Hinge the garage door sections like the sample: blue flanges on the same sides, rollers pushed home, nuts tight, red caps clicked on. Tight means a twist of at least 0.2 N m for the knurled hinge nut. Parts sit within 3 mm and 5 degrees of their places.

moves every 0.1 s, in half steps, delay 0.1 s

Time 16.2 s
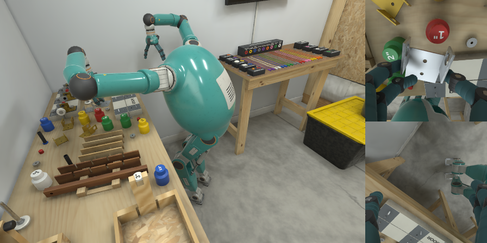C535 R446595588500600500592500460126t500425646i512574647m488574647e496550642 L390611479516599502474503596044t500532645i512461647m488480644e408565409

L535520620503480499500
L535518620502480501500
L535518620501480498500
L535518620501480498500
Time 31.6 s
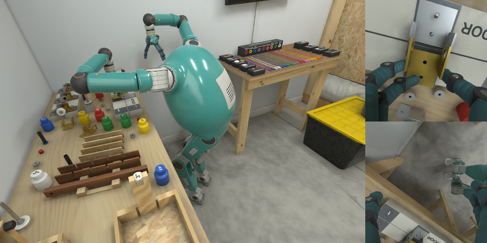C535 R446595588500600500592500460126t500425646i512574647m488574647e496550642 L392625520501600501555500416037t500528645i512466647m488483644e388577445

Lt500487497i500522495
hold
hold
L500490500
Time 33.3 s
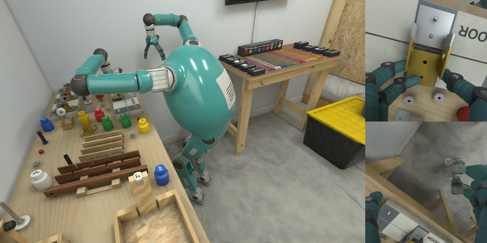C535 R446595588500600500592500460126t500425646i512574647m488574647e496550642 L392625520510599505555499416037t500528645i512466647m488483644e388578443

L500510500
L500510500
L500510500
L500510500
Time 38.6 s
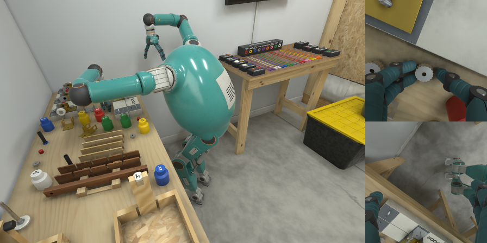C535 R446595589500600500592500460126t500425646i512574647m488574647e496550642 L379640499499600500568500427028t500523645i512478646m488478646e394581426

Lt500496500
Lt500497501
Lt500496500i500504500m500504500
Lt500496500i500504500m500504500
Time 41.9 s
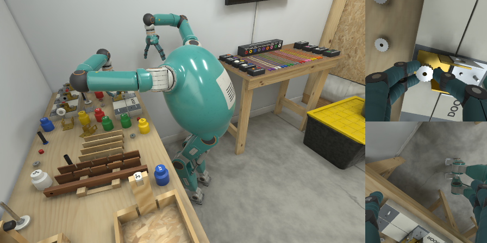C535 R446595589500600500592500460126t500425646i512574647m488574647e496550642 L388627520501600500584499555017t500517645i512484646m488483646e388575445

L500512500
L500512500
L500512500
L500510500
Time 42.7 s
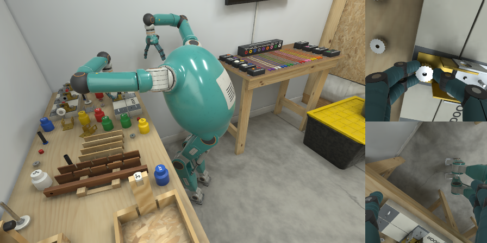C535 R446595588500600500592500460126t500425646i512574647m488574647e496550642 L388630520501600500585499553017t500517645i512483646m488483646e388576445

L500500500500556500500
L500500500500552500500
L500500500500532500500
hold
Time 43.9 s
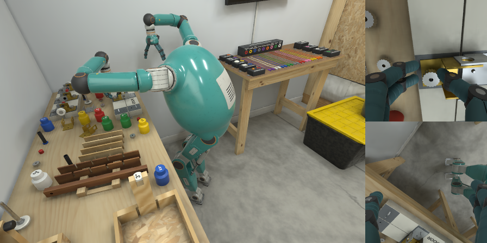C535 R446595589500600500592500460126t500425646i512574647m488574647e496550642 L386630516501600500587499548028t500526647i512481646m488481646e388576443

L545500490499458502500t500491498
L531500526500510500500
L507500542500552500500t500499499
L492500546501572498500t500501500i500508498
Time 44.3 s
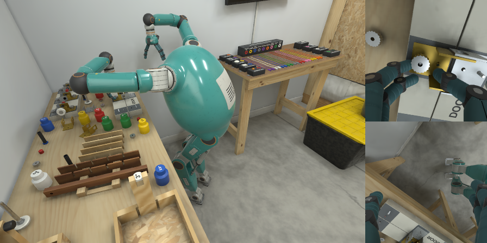C535 R445595588500600500592500460126t500425646i512574647m488574647e496550642 L391630519500600499591500542026t500518645i512470648m488480646e388576445

L481500540501572498500i500513497m500501500
L467500523503544499500i500510498m500510498
L458502491500506500500i500503500m500511498
L478502454500452500500t500501500i500499500m500504499
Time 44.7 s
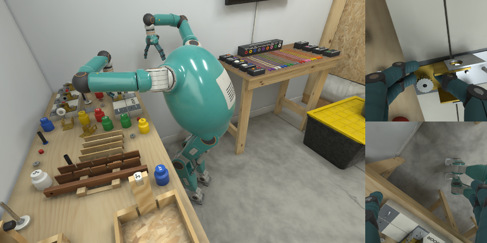C535 R446595589500600500592500460126t500425646i512574647m488574647e496551642 L384630523501600500599499513021t500520645i512483646m488481646e387578449

L510500439500416500500i500498501m500501500e515484437
L536500454497424501500t500496499m500499500
L547500491497458501500t500492498
L532502526500512500500t500494499
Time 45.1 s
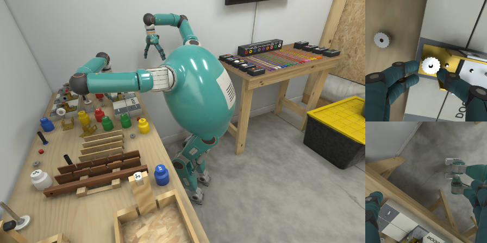C535 R446595588500600500592500460126t500425646i512574647m488574647e496550642 L391630516500600499583500556025t500521645i512477648m488482646e389576442

L509500542501554498500t500499500
L492500546501572498500i500508498
L480500539501572498500i500514497
L467500523503544499500i500511497m500509498
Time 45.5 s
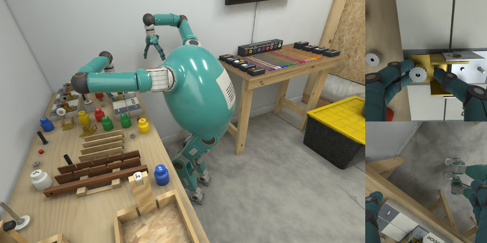C535 R446595588500600500592500460126t500425646i512574647m488574647e496550642 L388630524501600500599499513025t500520645i512481647m488476647e387577449

L458502491500504500500i500503499m500511498
L479500457500452500500i500499500m500504499
L512500440500416500500m500501500e514486441
L537502457497428501500m500499501
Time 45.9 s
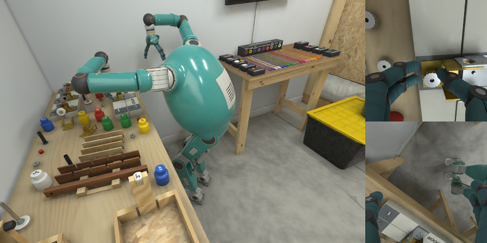C535 R446595589500600500592500460126t500425646i512574647m488574647e496550642 L386630518501600500590499543028t500527647i512482646m488482646e388577443

L544500492499462502500t500492498m500499500
L531500526500510500500m500499500
L509500542501552498500t500499500
L492500546501574498500
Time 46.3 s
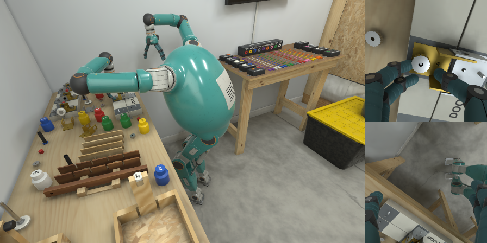C535 R445595588500600500592500460126t500425646i512574647m488574647e496550642 L390630520501600499593500536029t500520645i512471648m488476647e388577445

L481500540501572498500i500513498
L467500521503544499500i500510498m500509498
L458502491500504500500i500503500m500510498
L479500457500452500500i500499500m500504499
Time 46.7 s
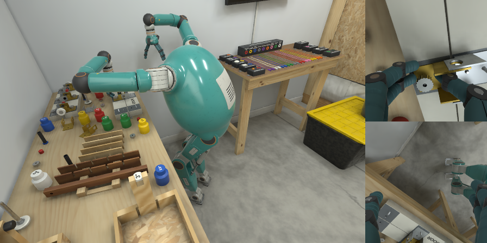C535 R446595589500600500592500460126t500425646i512574647m488574647e496550642 L384630523501600499599499514022t500521646i512483646m488480646e387578449

L512500440500416500500m500501500e514484439
L537502457497428501500m500499500
L544500492499462502500t500492497
L531500526500512500500t500495498
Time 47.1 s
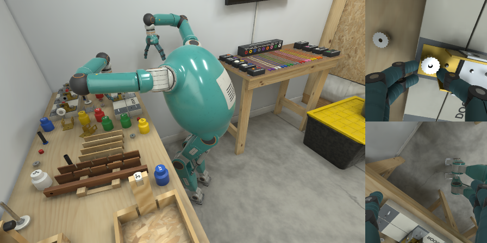C535 R446595588500600500592500460126t500425646i512574647m488574647e496550642 L390630516501600500582500557024t500521646i512480647m488481646e389576441

L509500542500552500500t500499500
L492500546501572498500i500508498
L481500540501572498500i500513497m500501500
L467500521501544498500i500510498m500509499
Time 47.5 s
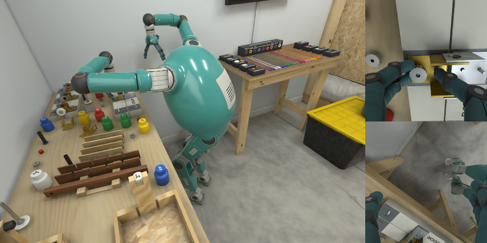C535 R446595588500600500592500460126t500425646i512574647m488574647e496550642 L389630523501600500598499517027t500520646i512479646m488473648e387578449

L459502490500504500500i500502500m500511498
L480502455500452500500i500499501m500504500
L512500440502416501500m500501500e515484437
L535500456497426501500m500499500
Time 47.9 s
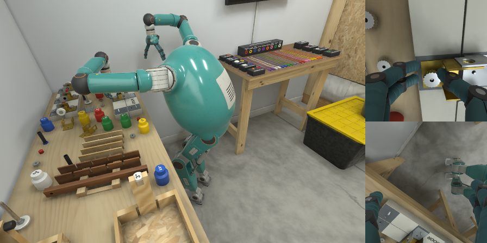C535 R446595589500600500592500460126t500425646i512574647m488574647e496550642 L386630516501600500587499549028t500526647i512481647m488482647e388577443

L545500490497456501500t500492498i500499500
L534502507500480500500
Lt500499499
hold
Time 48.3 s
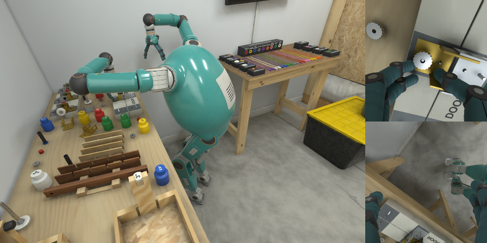C535 R446595589500600500592500460126t500425646i512574647m488574647e496550642 L392630516500600500579500561024t500520645i512477648m488481647e389576442

Lt500501500i500505499
L502500505501506498500i500506498
L500500522500532500500i500507498
L496500537500560500500i500508498
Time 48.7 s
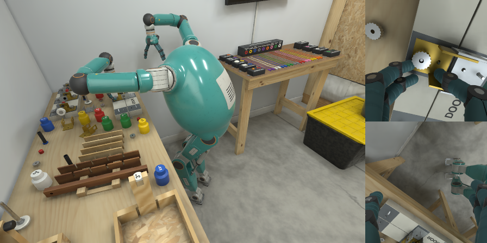C535 R446595588500600500592500460126t500425646i512574647m488574647e496550642 L391630517501600500585500553027t500520645i512473648m488481647e388576443

L489500547501574498500i500512497
L481500542501572498500i500517496
L467500523503544499500i500514496
L459500490500504500500i500501500m500510498
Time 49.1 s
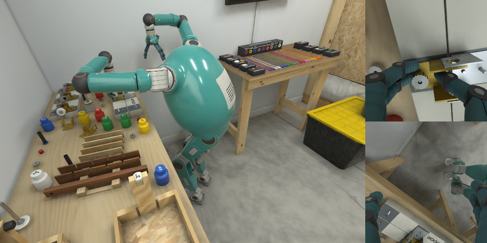C535 R446595589500600500592500460126t500425646i512574647m488574647e496550642 L387630525502600499599499512022t500521645i512485645m488478647e387578450

L478500454499452502500i500496502m500504499
L512500440499416502500i500494502m500501500e514486441
L537502457499426502500t500495499e511486457
L544500492500460500500t500492498e502492494
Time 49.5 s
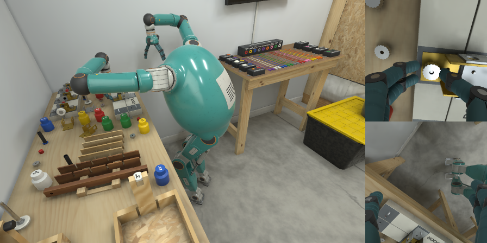C535 R446595589500600500592500460126t500425646i512574647m488574647e496550642 L388630516501600500585500553026t500524646i512482646m488481647e389576441

L531500526501510498500t500495499
L509502541498552499500t500499500
L492500546500574500500i500508499
L481500540501572498500i500513498
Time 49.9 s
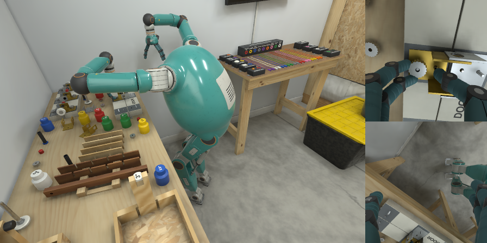C535 R446595588500600500592500460126t500425646i512574647m488574647e496550642 L389630522501600499597500523029t500520645i512477647m488472649e387577447

L467500523503544499500i500510498
L458502491500506500500i500502499m500510497
L480502455500452500500i500499500m500504499
L512500440502416501500m500501500e514486439
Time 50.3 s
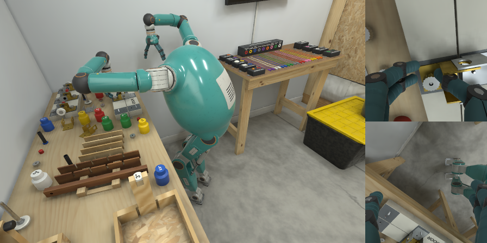C535 R446595589500600500592500460126t500425646i512574647m488574647e496550642 L384630521501600500596499526026t500525647i512482646m488481646e387578446

L535502456497426501500
L545500490498460499500t500492498
L532500526500512500500
L509500542500554500500t500499500
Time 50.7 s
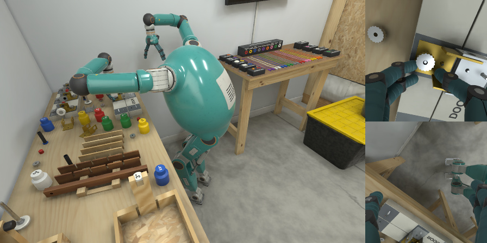C535 R446595588500600500592500460126t500425646i512574647m488574647e496551642 L391630517501600500585500553026t500520645i512473648m488481647e388577443

L492500546501574498500i500508498
L480500539501572498500i500514497
L465498527504544500500i500512497
L459500494500504500500i500503500m500510498
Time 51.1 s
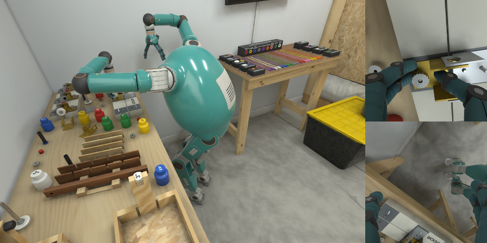C535 R446595589500600500592500460126t500425646i512574647m488574647e496551642 L385631524501600500599499512023t500521646i512483646m488479647e387579450

L480500455500452500500i500499501m500504499e509488456
L510500439500416500500m500501500
L538502455497426501500m500499500
L547502491499460502500t500492498i500499500
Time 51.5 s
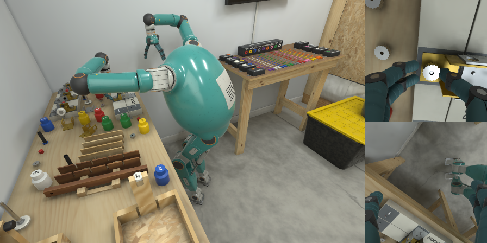C535 R446595588500600500592500460126t500425646i512574647m488574647e496550642 L389631516501600500583499556024t500523646i512481647m488481647e389577441

L531500526500512500500
L507500542498554499500t500499499
L492500546501574498500i500508498
L484500539501566498500i500513497
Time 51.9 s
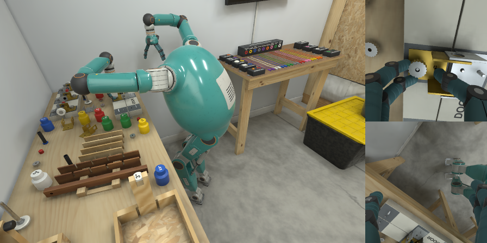C535 R445595588500600500592500460126t500425646i512574647m488574647e496550642 L390631520501600498595499530030t500520645i512473648m488474648e387578447

L485498515504506500500i500512497m500508498
L492500482500442500500i500503499m500511497e505488476
L498502473500420500500i500499500m500511497
L503504486500430500500m500510498
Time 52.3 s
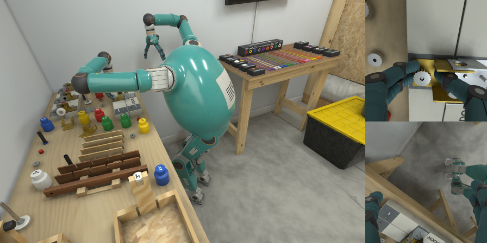C535 R446595588500600500592500460126t500425646i512574647m488574647e496550642 L388631520501600500583499556023t500520645i512482646m488480646e387577446

L503504499500460500500m500508498
Lt500501501
hold
Li500500501
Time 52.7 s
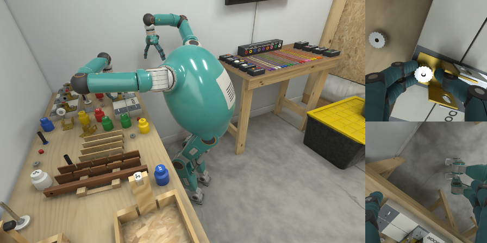C535 R446595588500600500592500460126t500425646i512574647m488574647e496550642 L388631520501600500575499566023t500521646i512480646m488482646e388577445

Lt500496500i500499501m500502500
Lt500494500i500499500m500500501
Lm500499501
L500500500i500502500m500501500
L500500500500500500500t500490495i500511497m500510496
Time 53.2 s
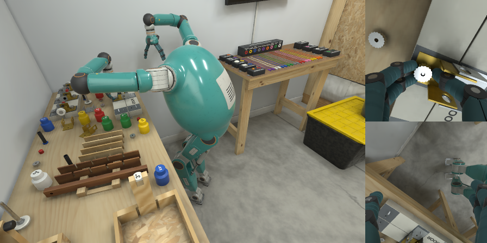C535 R446595589500600500592500460126t500425646i512574647m488574647e496550642 L388631520501600500576499566020t500516646i512479647m488480647e388577445

Lt500479489i500520493m500520492
Lt500474486i500523491m500523491
Lt500472483i500524489m500525489
L500500500
Li500523490
Lt500473484
hold
L500498500500502500500
